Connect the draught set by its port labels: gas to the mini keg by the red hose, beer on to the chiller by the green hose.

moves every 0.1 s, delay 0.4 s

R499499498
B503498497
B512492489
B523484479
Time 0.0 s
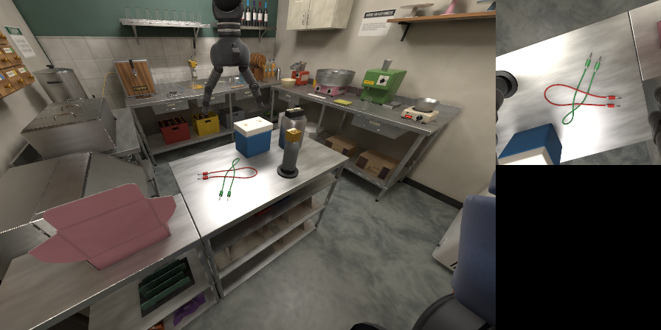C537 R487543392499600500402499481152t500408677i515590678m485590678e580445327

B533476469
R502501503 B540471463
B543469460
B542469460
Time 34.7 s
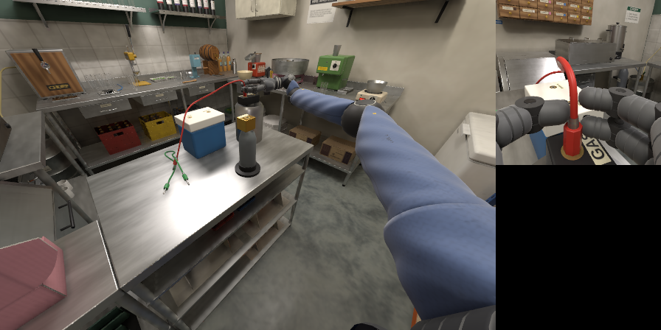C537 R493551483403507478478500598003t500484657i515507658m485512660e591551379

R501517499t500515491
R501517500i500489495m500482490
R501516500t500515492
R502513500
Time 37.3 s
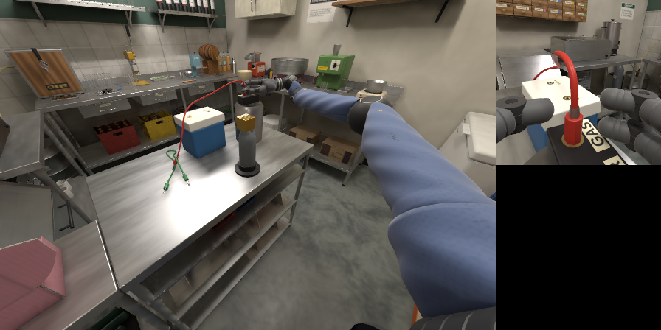C537 R495552484402509483483501599043t500465659i515530660m485532660e595547377

R509493492499512493500e525460476
R504493487498513492500e524459473
R497492481497514491500e522458471
R493493478497515490500e520461471
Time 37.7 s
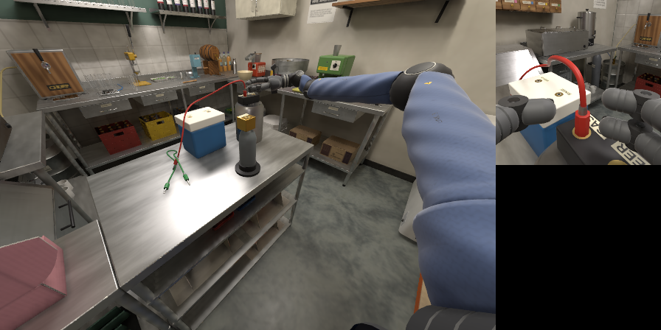C537 R500550483401515501502504600041t500467659i515531660m485531660e612525367

R490493476496516490500e518466472
R481494468494517488500e516471473
R471494458492519486500e510472476
R463497452491519486500e501476484
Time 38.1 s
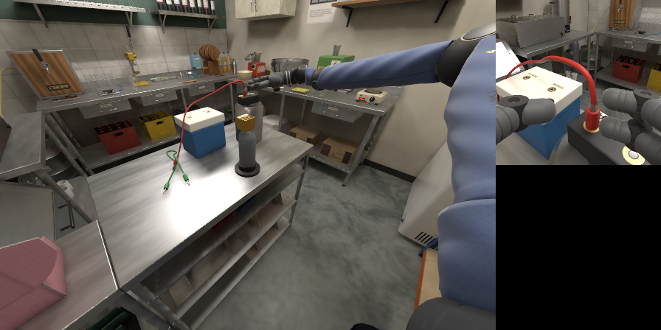C537 R501548478405525519521507598041t500467659i515531660m485531660e623507355

R458502451491519488500e491483496
R456509453491518491500e481484503
R456514456491517493500e471479506
R455519459493516496500e464478509
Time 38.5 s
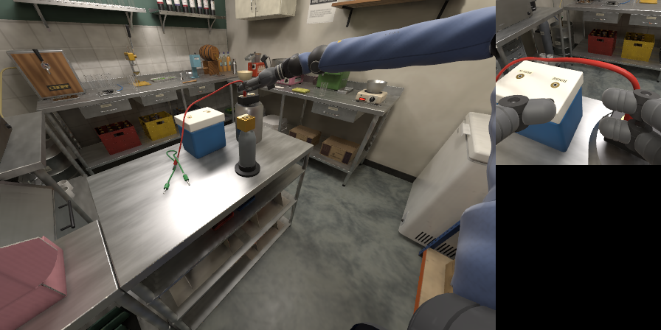C537 R492546464417541538546510588041t500467659i515531660m485531660e630494343

R455523460495515499500e460481512
R456528463496514501500e458486515
R457531465497513502500e455491518
R457535467499511503500e451496520
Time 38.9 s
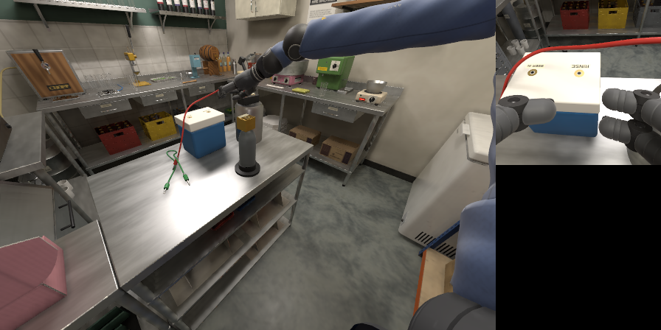C537 R475551446434555551568515572041t500467659i515531660m485531660e624486343

R458536469501511504500e448499521
R459539471502511504500e442503523
R459539472502511505500e435505523
R461538474502511505500
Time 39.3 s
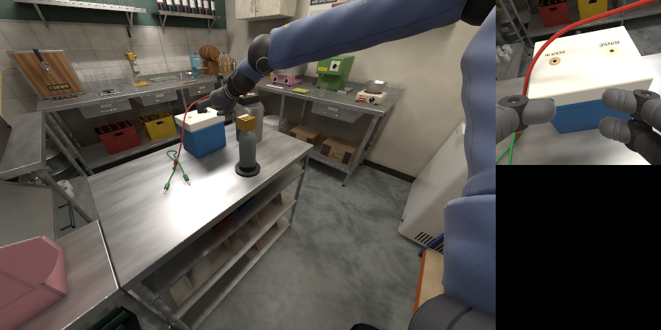C537 R457564432444557560581520556041t500467659i515531660m485531660e606479349

R464535477502511504500
R467533480502512503500e424515516
R469530484502513502500e421519513
R471528487501514502500
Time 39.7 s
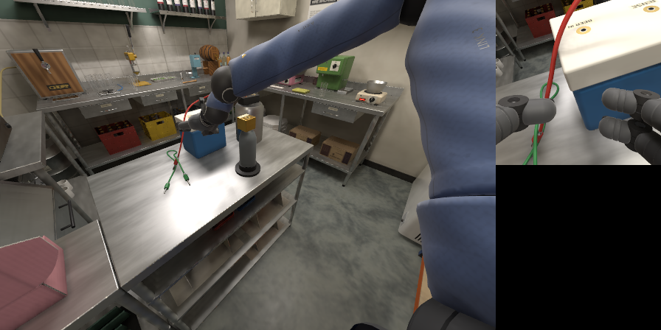C537 R438582419451551571587526541041t500467659i515531660m485531660e574479360

R474527489501516502500
R476524493500519502500
R480520498499520502500e421517489
R487513502498518503500e439505484
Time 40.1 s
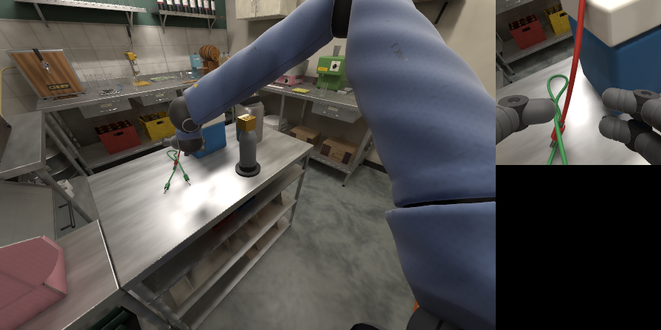C537 R426596413462548579592529526041t500467659i515531660m485531660e543485365

R495505504498513503500e458496482
R499500503499507501500e479495489
hold
hold
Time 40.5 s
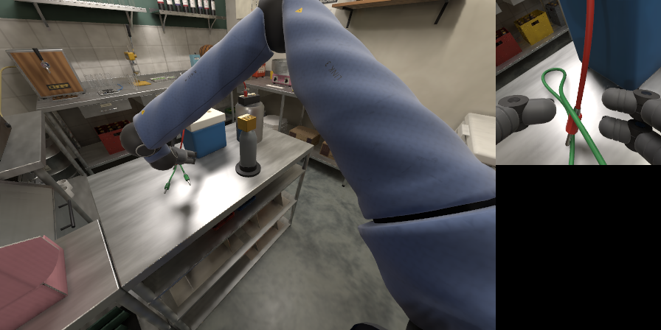C537 R418605411479549585594533505041t500467659i515531660m485531660e518490363

hold
hold
hold
R500499499
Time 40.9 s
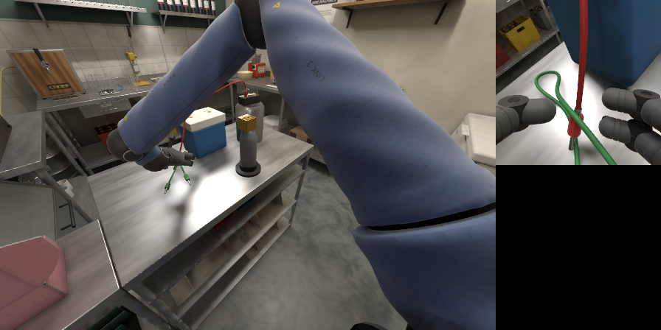C537 R418606413485550586594535496041t500467659i515531660m485531660e507488358

R500499500
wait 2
R500499499
Rt500502500i500498500m500498500
R500502503504499501500t500506500i500495500m500495500
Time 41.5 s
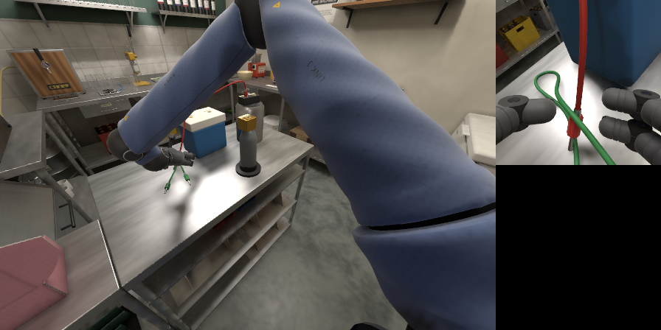C537 R418606413485550586594535496041t500467659i515531660m485531660e507488358

R501506508508498502500i500495500
R500509512507499502500i500495500m500495500
R497508514504500502500t500503500i500495500m500495500
R497506514501501502500i500495500m500495500
R497504510500501502500t500502500i500495500m500495500
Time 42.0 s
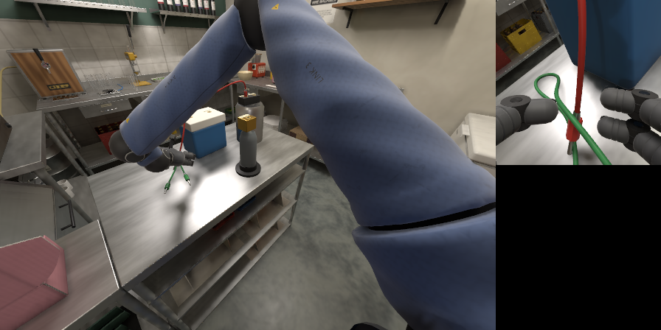C537 R418607415483545588593536499033t500472659i515528660m485528660e506490358

R499501505500501502500t500503500i500495500m500495500
Rt500504499i500495500m500495500
Rt500504499i500495500m500495500
R499499499t500504500i500495500m500495500
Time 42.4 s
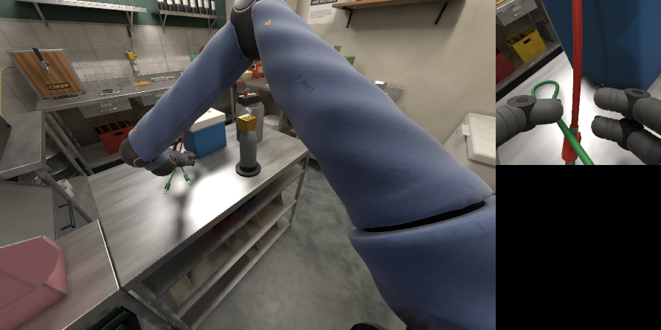C537 R418610421483542589592538499026t500474659i515523660m485523660e505493360

Rt500504500i500495500m500495500
Rt500504500i500495500m500495500
Rt500504500i500495500m500495500
Rt500504500i500495500m500495500
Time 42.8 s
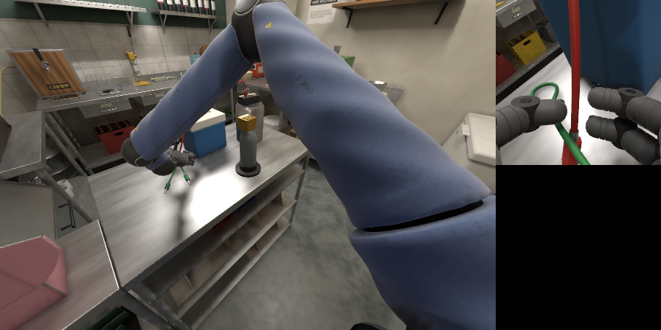C537 R418611421483542589592540499017t500478658i515517660m485517660e505494360

Rt500504500i500495500m500495500
Rt500505500i500495500m500495500
Rt500505500i500495500m500495500
Rt500505500i500495500m500499500
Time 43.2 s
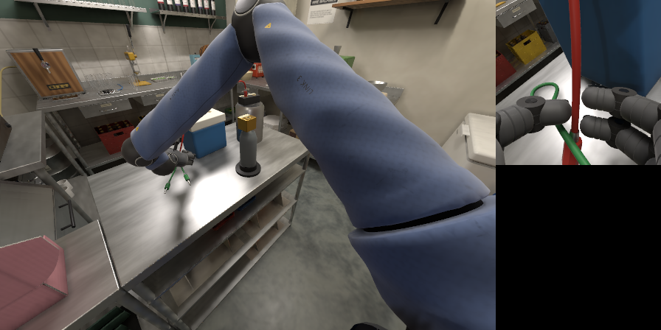C537 R417611421483542589592540499005t500483659i515511660m485511660e505495360

Rt500502499i500498499m500498499
Rt500509494i500493495m500492495
R501496498501500498500t500512492i500490494m500488494
R503492498502499496500t500510494i500492496m500490495
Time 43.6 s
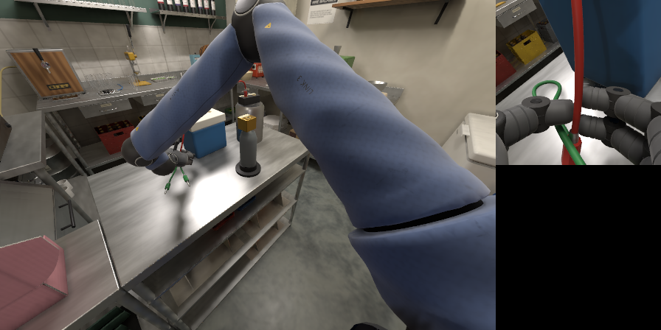C537 R417611422483542589592540499000t500487660i515507661m485508661e505495360

R506489498504498492500i500494497
R510487498506498487500t500505498i500495498m500493497
R513486497508497485500t500507496i500493496m500492495
R515485497508497484500t500506497i500494497m500493496
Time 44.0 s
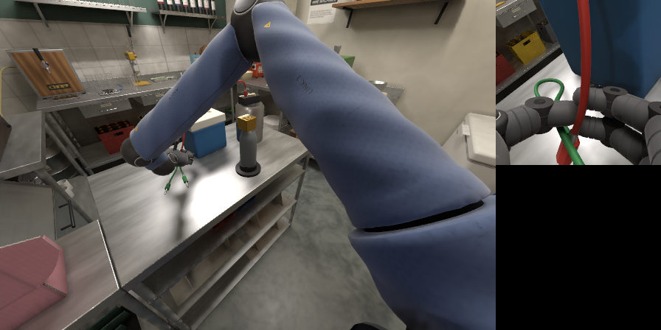C537 R418609421484541590593537500000t500493655i515501658m485503659e505493360

R517487497508497484500t500505498i500495498m500495497e487489487
R519489497508498484500i500495497m500494497
R520491497508498485500i500495497
R520493496507498486500t500507496i500493496m500492495
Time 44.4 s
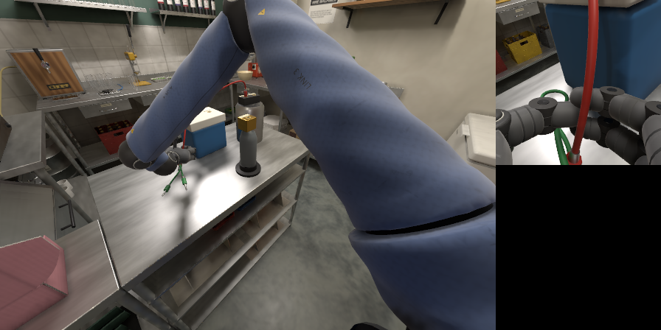C537 R423605421487536592598520506000t500493655i515501658m485502659e502490356

R517495497506498489500t500509495i500491495m500491494
R513497497504499492500t500511493i500490493m500489493
R506497498503500496500t500513492i500489493m500488492
Rt500511494i500490494m500489494
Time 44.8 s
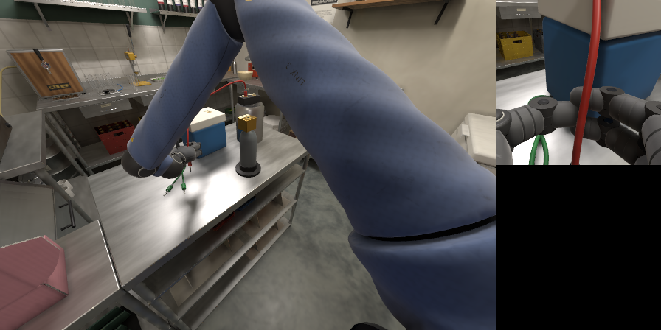C537 R431601420490528595599497512000t500493656i515501659m485503659e497485351

Rt500508496i500493496m500492495
R500499499t500505498i500495497m500494497
Rt500506497i500493496m500493496
Rt500508495i500492495m500491494
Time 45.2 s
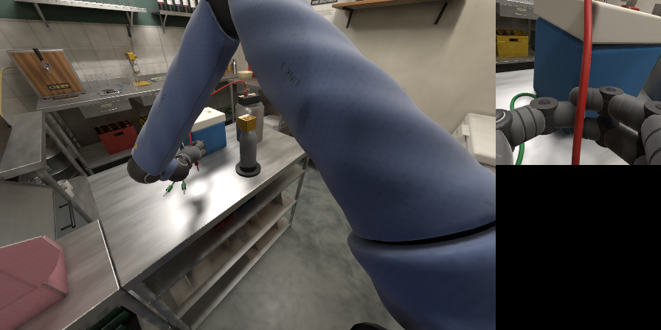C537 R435600419490524597598487513000t500495655i515501659m485502659e494484349

Rt500511494i500490494m500489493
Rt500512493i500489493m500489492
Rt500509495i500492495m500491494
Rt500505497i500494496m500494496
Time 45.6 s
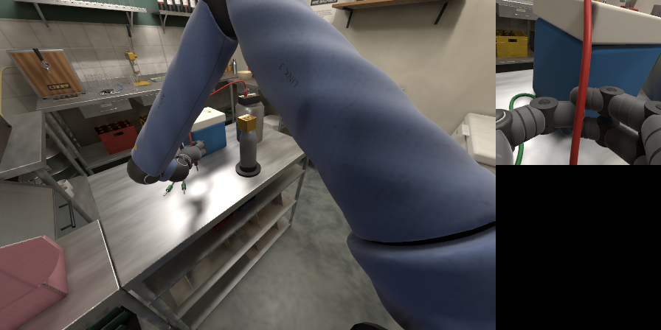C537 R436600419491524597598487513000t500494656i515501659m485502660e494484349

hold
hold
Rt500506496m500493495
Rt500508495i500492495m500491494
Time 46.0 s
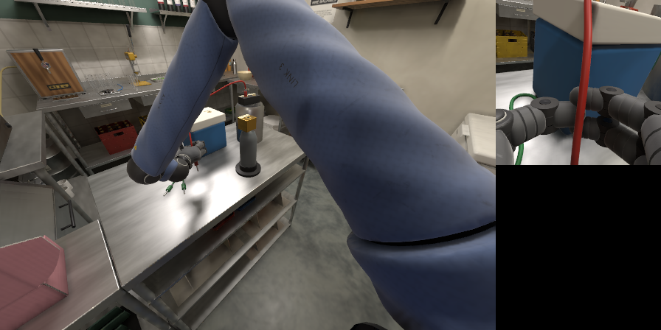C537 R436600419491524597598487513000t500495656i515501659m485502660e494484349

Rt500506496i500493496m500493495
Rt500508495i500492495m500491494
Rt500510494i500491494m500490494
Rt500512493i500489493m500489493
Rt500513492i500488492m500487492
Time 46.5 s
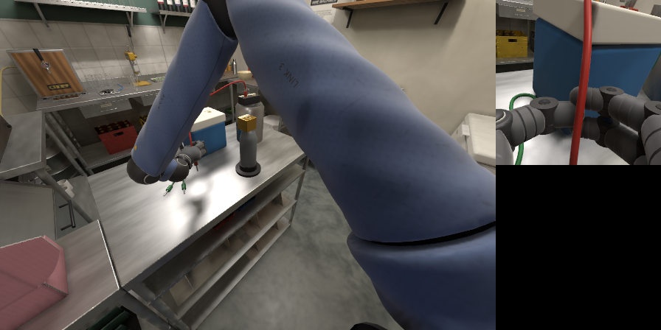C537 R436600419491524597598487513000t500494656i515501659m485502660e494484349

Rt500514490i500486491m500486490
hold
Ri500487491m500487491
R500499499t500505495i500496495m500495495
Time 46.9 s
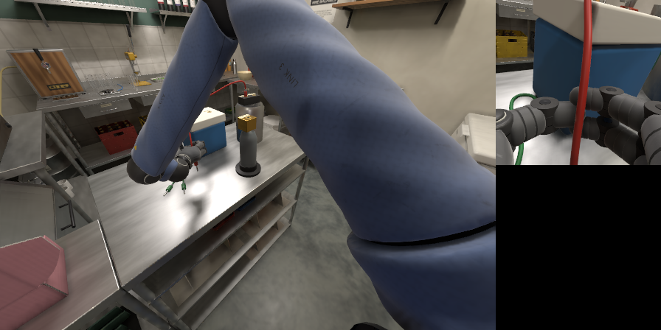C537 R436600419491524597598487513000t500495656i515501659m485502659e494484349

R499501500t500487501i500513499m500513499
R499502500t500474504i500528502m500528502
R500504498499499500500t500474505i500526502m500525501
R502510493495497501500t500479504i500522502m500522502
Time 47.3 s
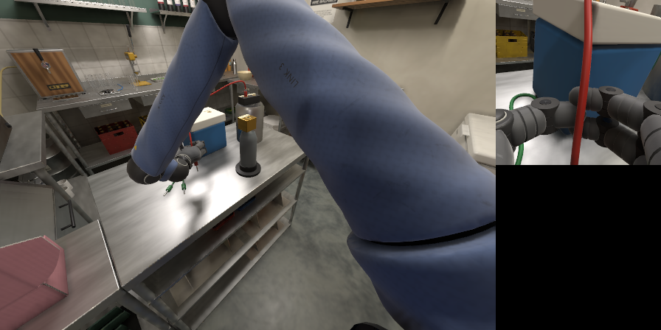C537 R436600419491524597598487513000t500495655i515501659m485502659e494484349

R504516487490494503500i500512500
R505517483488492503500
R504515483488492503500m500503500e547495517
R502512485489493502500t500500499e542496514
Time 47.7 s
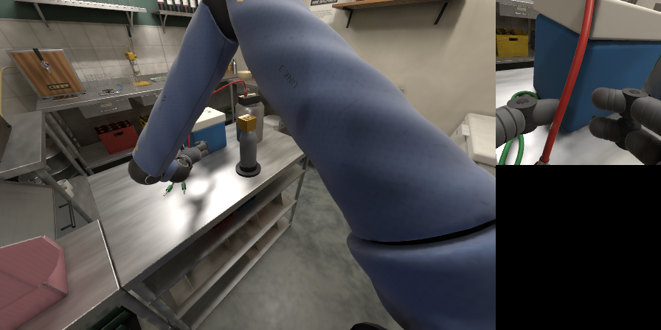C537 R436602419490525596598487514030t500472659i515524660m485524660e495485349

R501510487491494501500e538499513
R500507489493495502500e536505515
R500505492494497502500e534510517
R501502496e524509513
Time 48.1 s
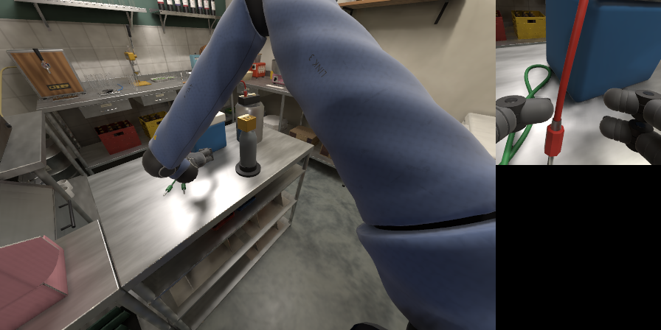C537 R437609413479539590597494525045t500465660i515533660m485532660e509483355

Re512505507
hold
hold
hold
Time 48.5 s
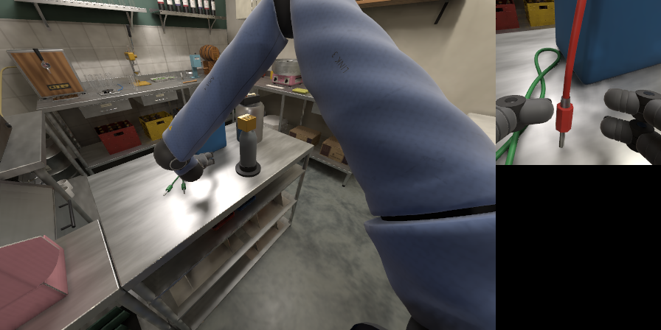C537 R437612409474547585595499530045t500465659i515533660m485533660e523484361

hold
R496503495504504502500t500503500i500495500m500495500
R491506492507508503500
R488507495507508502500t500504500m500495500
